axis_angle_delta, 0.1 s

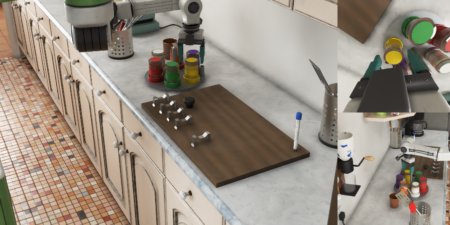R 800 258 1004, 1 0 -100, -80 61 0, 75. Base. Camera -71 -1427 1824, 36 79 -49, 90 -43 -3

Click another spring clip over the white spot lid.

position: -0.1 -0.1 1.2
base: 0.0 0.0 0.0
